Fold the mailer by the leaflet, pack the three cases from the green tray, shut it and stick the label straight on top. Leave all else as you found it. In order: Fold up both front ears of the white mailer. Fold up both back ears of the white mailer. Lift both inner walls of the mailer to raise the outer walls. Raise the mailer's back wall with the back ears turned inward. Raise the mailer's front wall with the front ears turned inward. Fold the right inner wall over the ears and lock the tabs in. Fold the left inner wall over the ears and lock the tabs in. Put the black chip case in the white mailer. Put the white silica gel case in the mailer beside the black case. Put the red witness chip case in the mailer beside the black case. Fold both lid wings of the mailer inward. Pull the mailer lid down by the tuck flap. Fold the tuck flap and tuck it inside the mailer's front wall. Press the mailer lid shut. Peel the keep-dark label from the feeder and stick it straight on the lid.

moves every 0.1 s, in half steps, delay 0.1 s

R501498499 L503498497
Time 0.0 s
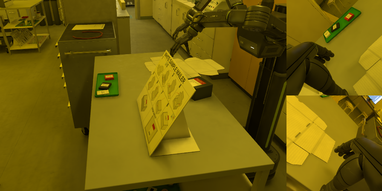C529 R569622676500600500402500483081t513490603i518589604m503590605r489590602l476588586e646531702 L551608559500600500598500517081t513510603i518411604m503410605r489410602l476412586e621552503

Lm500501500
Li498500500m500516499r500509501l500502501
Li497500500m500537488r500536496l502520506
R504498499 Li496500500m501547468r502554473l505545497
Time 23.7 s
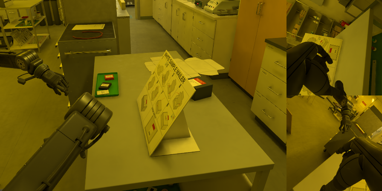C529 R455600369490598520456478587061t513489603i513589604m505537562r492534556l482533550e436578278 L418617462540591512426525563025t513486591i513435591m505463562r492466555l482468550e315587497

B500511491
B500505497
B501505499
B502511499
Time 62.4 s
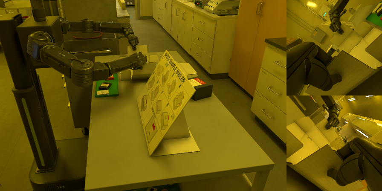C529 R496629565518586548494452588000t511532602i519540604m505542605r492536547l482535543e435598475 L484629647530586459481548586000t511470603i520462604m505460604r492465547l482465543e395598691

R490476553487502501500 L506476445513500505500
R490482548477504502500 L504482449522498506500
R492486538469506502500 L503488459528496509500
R493490531466506502500 L502492468532494511500
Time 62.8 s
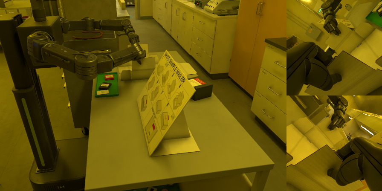C529 R494625573517590539496461592000t511532602i519540604m505542605r492536547l482535543e439593480 L485625638527590467479539589000t511469603i520461604m505459605r492465547l482465543e398595690

R495492527467506500500t509534478i495483490m498478482 L501492472531494509500t509464477m498519485r500499499
R494494522470506501500 L501494475529494508500
R495494515476504501500e517456533 L501496480522496506500e517482489
R499498499492502500500 L499498499507498502500e507490496
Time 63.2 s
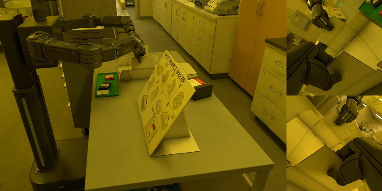C529 R494625577518596520499480598000t511533602i519540604m505543605r492536547l482535543e444584486 L486624634523596486473520594000t511469603i520461604m505459605r492464547l482465543e402589689

R502502479510500499500 L495502518492502497500
R502506465521498499500 L492506532480504494500
R503510459526496498500 L492510538476504492500
R503516453524496499500 L492516544476504492500t510465478m498520484
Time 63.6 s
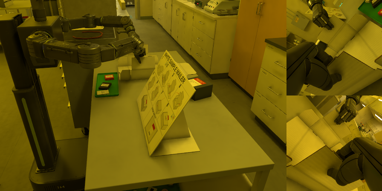C529 R494625574518595525499475597000t512533602i519540604m505543605r492536547l482535543e443583484 L485625637524595481475525594000t511469603i520461604m505459605r492464547l482465543e401589689

R504522449523496498500t509533479i495484491m498477481 L492522549478504494500
R506526451516498499500 L492526549485502495500
R504528455508498500500 L492528544
R502522470 L496520528
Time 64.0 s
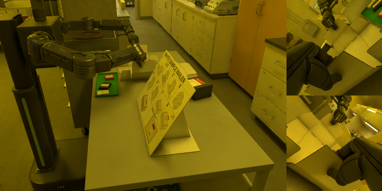C529 R495628566518591536496464593000t512533602i520540604m505543605r492536547l482535543e438591477 L484628646527591470478536590000t512469603i520461604m505459605r492464547l482465543e397594691

L497512514
R499504496
hold
hold
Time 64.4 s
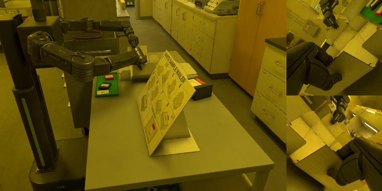C529 R496631563518591537496463593000t512533602i520540604m505543605r492536547l482535543e437594476 L484631648527591469478537590000t512469603i520461604m505459605r492464547l482465543e396596691

R499502499t506527486i496488494m498481486 L497500500t507471485i494516491m498516488
R499502496499502501500t502510497i499496498m499493496 L497502503501500501500t502490497i498505498m499506497
R499504496497502500500t500499500i500501500m500501500 L498502504t500501500i500499500m500499500
R499504496t500499500m500501500 L498504504503500500500t500501500i500499500m500499500
R500504494497500500500t500499500i500502500m500501500 L498504504503500500500t501501500i500498500m500498500
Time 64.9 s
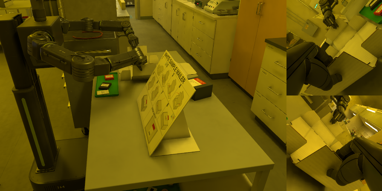C529 R496631563518592536497464593000t512531603i520541605m504544605r492536547l482535543e437593476 L484631649527592470477536590000t512470603i520460605m504458605r492464547l482465543e396596691

R499504493497500500500t501498499i500502499m500502499 L497504503t501502500i500498500
R499504493t501495500i501508500m500507499r500499501l500500501 L496504504503500500500t501505500i500493500m500493500r500501501l500500501
R499498496497502500500t501487501i501514500m501515499r500498503 L496498504504500502500t501512501i501485500m501487500l501502502
R497472497492502500500i500514501r500499505l500499503 L497472503508498503500t500511501i501484500m501486500r500500504l500501503e507476502
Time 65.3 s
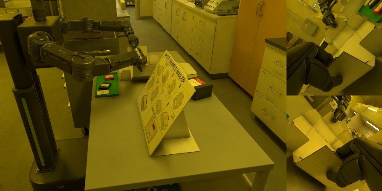C529 R496632562518592534497466594005t512528602i520545604m505547605r492535547l482535543e436593476 L484632650527592471477535591005t512473603i520457605m504455605r492464547l482465543e396596691

R497442500487502501500t500493502i499510501m500508501r500499504l501497504e510454505 L499442499511498503500t500506501i500488500r500501503e506460503
R496420501484502501500t500499501l501498505e514440509 L497420497515496505500t500500501r500501506l500501505
R497418503484502501500r500500502 L497418497515496505500
R499442501489502500500r500500502 L497442497t500499500
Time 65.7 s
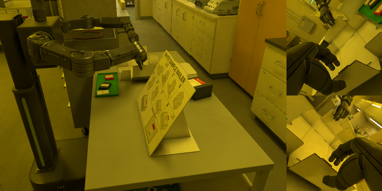C529 R496625561518594528498472596029t512518604i520559605m505560605r492534552l482532547e437587476 L484625650525594477476529593029t512482604i520441605m505441605r492466551l482467546e396590692

Rl500500501 L499470499r500500502
R499492499r500500502l500500501 Ll500500501
Rl500500501
hold
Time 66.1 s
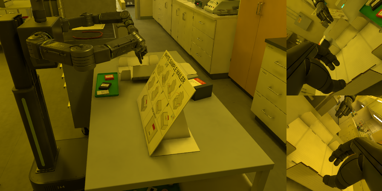C529 R496617561518596523499477597028t513519604i520559605m505560606r492534554l482532549e438582477 L483617650524595482474524593028t513481604i520440605m505441605r492466555l482468549e397587692

R500498503r500500501 L497498491500498500500
R521498516494500497500 L501498452496486501500
R544498535489498494500 L504498408490472504500
R562500548483496491500 L506500376486460505500e509494495
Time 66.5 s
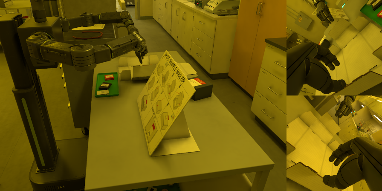C529 R497617562518596523499477597028t513519604i520559605m505560606r492534555l482533550e439582478 L484617648524595482472525593028t513481604i520440605m505441605r492466555l482468550e397587692

R568500554482496490500 L507500364484456504500e522484488
R568498554482498490500 L505498360483456502500e530472482
R568498554483498488500 L504500359483456502500e545466472
R568500551483498488500 L504504361483456502500e558468459
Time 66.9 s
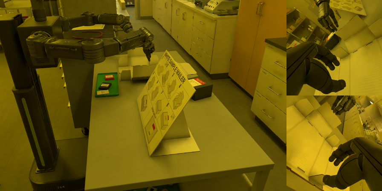C529 R509618571522597513495487599028t513519604i520559605m505560606r492534555l482533550e447580493 L486618626525595481449530580028t513481604i520440605m505441605r492466555l482468550e400584690

R566506550483496488500 L502516366483460502500e562494455
R554524543486498491500 L503540387484466501500
R539542532489498491500 L501566414486474500500
R521560519 L501590449e526574470
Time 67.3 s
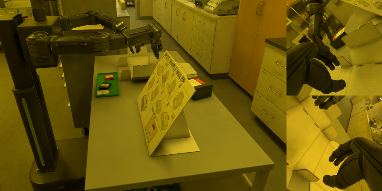C529 R522620580527596504493498600028t513519604i520559605m505560606r492534555l482533550e452580517 L487622601528593479429536560028t513481604i520440605m505441605r492466555l482468550e411585681

R510564507496500496500 L499598476e512566481
R500546500 L497572491
L496536498
L496510498
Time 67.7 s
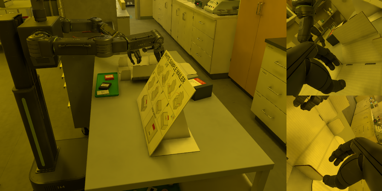C529 R525629582529596502492500600028t513519604i520559605m505560606r492534555l482533550e452584520 L488636597530593477426538556028t513481604i520440605m505441605r492466555l482468550e413593679

R496500498
hold
hold
R496518498 L499540499
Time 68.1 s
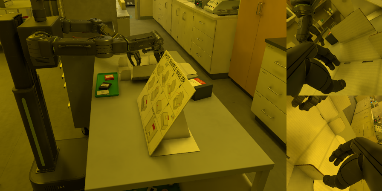C529 R524630582530595502492500600028t513519604i520559605m505560606r492534555l482533550e452584520 L488638597530593477426538556028t513481604i520440605m505441605r492466555l482468550e412594679

R494536497 L500576497
R495552494 L500584497
R496550496 L500562500
R496536496 L499532499
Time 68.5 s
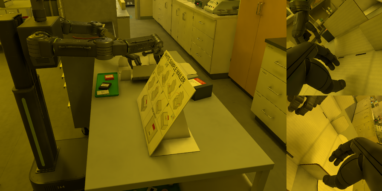C529 R524635582530596502492500600028t513519604i520559605m505560606r492534555l482533550e452587520 L488647596530593477426538556028t513481604i520440605m505441605r492466555l482468550e412601677

L497512500
hold
Lt501504501
Lt501505501
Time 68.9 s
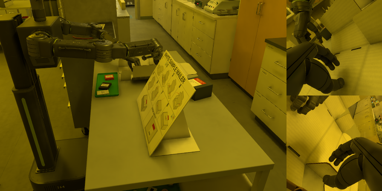C529 R524640581530595502492500600028t513519604i520559605m505560606r492534555l482533550e452590520 L488650597530593477426538556024t512478603i520440605m505441605r492466555l482468550e412603677

Lt501506501
Lt501506502
Rt500505500i500495500m500494500 Lt501507502
L500508497t501508502
Rt500505500i500494500m500494500
Rt500504500i500494500m500494500 Lt501509501
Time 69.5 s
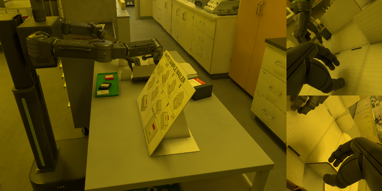C529 R524640581530595502492500600021t513522604i520556606m505556606r492534555l482533550e452590520 L488650597530593477426538556025t513478604i520440605m505441605r492466555l482468550e412603677

Rt500504500i500494500m500494500
Rt500504500i500494500m500494500 Lt501510501
Rt500504500i500494500m500494500 Lt501510502
Rt500504500i500494500m500494500 Lt501511502
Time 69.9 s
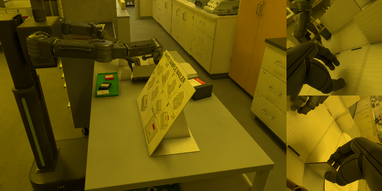C529 R524640581530595502492500600009t513527604i520549606m505549606r492534555l482533550e452590520 L488650597530593477426538556025t512479604i520440605m505441605r492466555l482468550e412603677

Rt500505500i500494499m500495499
Rt500505500 Lt501512502
Rt500508497i499496498m500496497
Rt503524489i496489495m499488493r500500498l500501498
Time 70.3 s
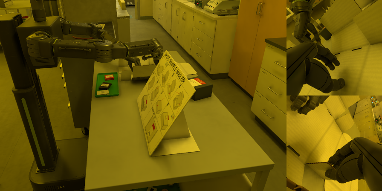C529 R524640581530595502492500600001t513530605i520543605m505544606r492534555l482533550e452590520 L488650596530593477426538556026t512479604i520440605m505441605r492466555l482468550e412603677

Rt505536477i494482490m498482488l501500498 Lt501513501
Rt506538474i494479488m498480486r500500497l501500498 Lt502513501
Ri495479488m497479486l501500498 Lt502514501
Rr500500498
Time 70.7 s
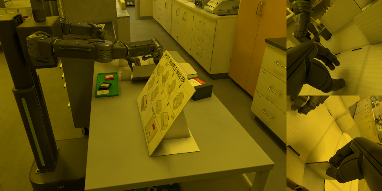C529 R524640581530595502492500600000t513533604i520542605m506543605r492534553l483533548e452590520 L488650596530593477426538556026t512479605i520440605m505441605r492466555l482468550e412603677

R494496497r500500498l500500498
R485494495500500497500r500500498l500500498 Lt501515501
R473492495500500494500
R463490493500500494500t507538474i494480489m498480486r500500498l500500498e496484443
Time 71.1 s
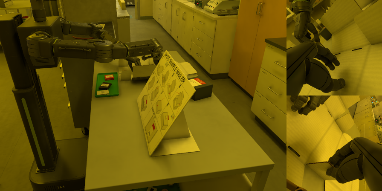C529 R523640581530595502492500600000t513533604i520542605m505542605r492534551l482533546e452590519 L488650596530593477427538556026t513479605i520440605m505441605r492466555l482468550e412603677

R459492492500500494500e495480445 Lt500515500
R455494493500500494500
R453498494500500494500i494479488r500501498l500501499
R452504496502500496500 Lt495511501
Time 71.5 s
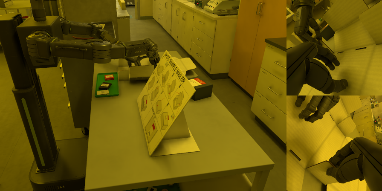C529 R517639580535594502493501600000t512533604i519542605m505542605r492533549l482533544e451587508 L488650596530593477426538556030t517484604i520440605m505441605r492466555l482468550e412602677

R452510496502500496500 Lt493509501
R452514496502500496500 Lt491508501
R455522496500500494500 Lt490507501
R459528495m498481488r499501499l500501500 Lt489506501
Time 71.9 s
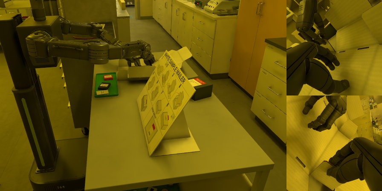C529 R510639579539592503493500600000t512533604i520542605m505542604r492534548l482534543e449585500 L487650596529593477426537556032t518485604i520440605m505441605r492466555l482468550e412602677

R463534496500498497500e492502477 Lt489506500
R468538495500498497500e493504481 Lt488506500
R473542495500500497500e495504486 Lt488505500
R479544495499500499500 Lt487505500
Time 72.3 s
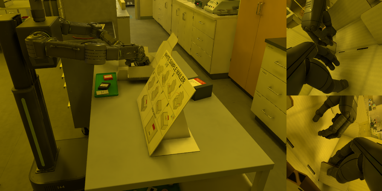C529 R503642578543590503493500600000t512533604i520543606m505542604r491535547l482535543e448584495 L487650596529593477426537556030t516484605i520440605m505441605r492466555l482468550e412602677

R484540498
R493530498 Lt486504499
Ri493477486m498482488r500501500
Lt488505499
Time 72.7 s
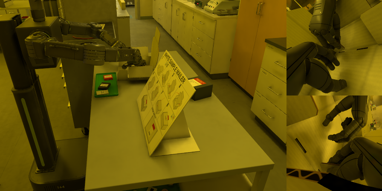C529 R500647578545589504493500600000t512533604i520543606m505542604r491535547l482535543e447585494 L487650596529593477426537556029t514482605i520440605m505441605r492466555l482468550e412603677

hold
hold
Ri493478487m498483490 L503504503t495509500
L499470501500504500500t497509500
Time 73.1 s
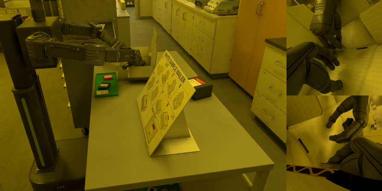C529 R500647578545589503493500600000t513533604i520542606m505541604r491536547l482535543e447585494 L487650596530593477426538556026t507479604i520440605m505441605r492466555l482468550e412603677

L496428498500508500500t498510500
L490392498501514499500t503503500e508408514
L482382501503518497500t507496500e501394518
L475404518512522492500t507494500e488396525
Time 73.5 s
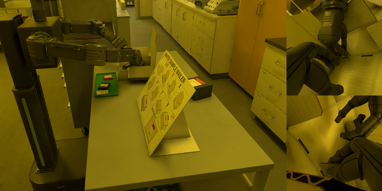C529 R500648578544590503493500600000t513533604i520543606m505541604r491536547l482535543e447585493 L487641596529593476429537559034t506487604i520440605m505441605r492466555l482468550e413595679

Re500506503 L469434537519526488500e474408528
L463462554527530485500e464424531
L461478561529532484500e458436531
L460488563530532482500e455446528
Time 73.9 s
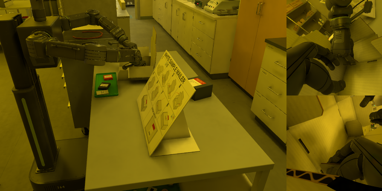C529 R500648578545589503493500600000t513533604i520543606m505542604r491536547l482535543e447585493 L482627601532593481441535573029t512482604i520440605m505441605r492466555l482468550e409579683

L461490561530530482500
L460490560532530481500
L460490560532530481500
L460492563532532481500
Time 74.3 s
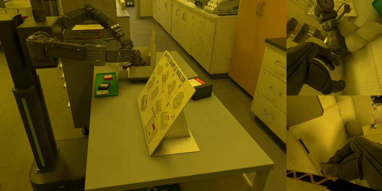C529 R500648578545589503493500600000t513533604i520543606m505542604r491536547l482535543e447585493 L476625613540591491459526588029t512482604i520440605m505441605r492466555l482468550e400572689

Ri493477486m498483490 L460494563532532484500
L460494563532532484500
L460498560530530482500
L467522550524524485500
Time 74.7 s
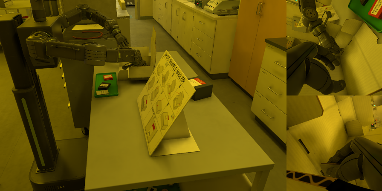C529 R500648578545589503493500600000t513533604i520543606m505542604r491536547l482535543e447585493 L470624624549587500479512597029t512482604i520440605m505441605r492466555l482468550e390573695

L476548536519518491500e477518511
L487546521511510495500e494512503
hold
hold
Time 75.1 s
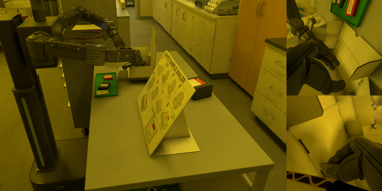C529 R500648578545589503493500600000t513533604i520543606m505541604r491536547l482535543e447585493 L465629632556583504492501600029t512482604i520440605m505441605r492466555l482468550e384576697

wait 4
L500500497
hold
hold
Rm498484490
hold
hold
L501516499t500496500i500503500m500503500
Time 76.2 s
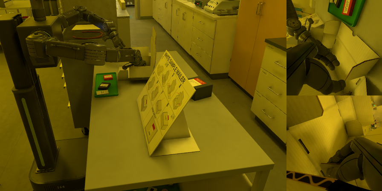C529 R500648578545589503493500600000t513533604i520543606m505542604r491536547l482535543e447585494 L465630632556583504492500600029t512482604i520440605m505441605r492466555l482468550e384576697

L504534499t501490498i499504499m500505498l500499499
L506548497t500500501i500501500m500502500l501500500
L504550496500502500500t500496500i500501500m500502500
L503534497t501484495i499508498m499508497r500500498l500500499
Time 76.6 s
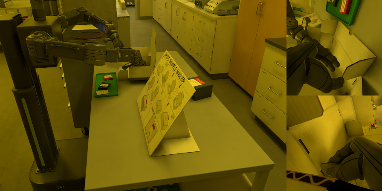C529 R500648578545589503493500600000t513533604i520543606m505542604r491536547l482535543e447585494 L466635632556583504492501600019t513476603i520443604m505444604r492466555l482467550e386577697

Ri493476485m498485491 Lt500497499i500500501m500501500r499500500l500499500
L499504499t500505501i500499501m500497501r500500501l500500501
Lr500500501l500500501
hold
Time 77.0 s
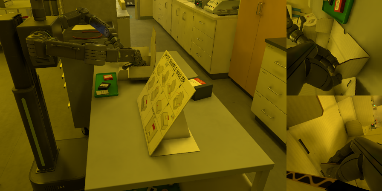C529 R500648578545589503493500600000t513533604i520543606m505542604r491536547l482535543e447585493 L467639632556583504493501600014t513472603i520445605m505446604r492466555l482467550e387579696

Lt500500501i500502500m500501500
Lt500495500i500505500m500505500
hold
Lt500495500i500505500m500505500
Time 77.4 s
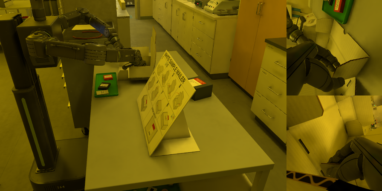C529 R500648578545589503493500600000t513533604i520543605m505542604r491536547l482535543e447585493 L466640632556583504493501600018t513476605i520446605m505445605r492466555l482467550e387579697

Lt500496500i500505500m500505500
Lt500496500i500505500m500505500
Lt500496500i500506500m500505500
Lt500496500i500506500m500505500
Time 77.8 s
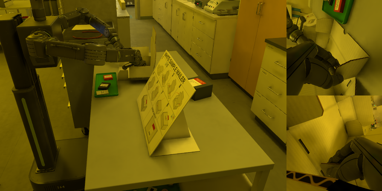C529 R500648578545589503493500600000t513533604i520543605m505542604r491536547l482535543e447585493 L466639632556583504493501600006t513471605i520452606m505451605r492466555l482467550e387579697

Lt500495500m500505500
Lt500496499i499504499m500502499
Lt502479491i497511495m499508495r500500498l500500499
Rm498485492 Lt505465478i495518490m498515489l501500498
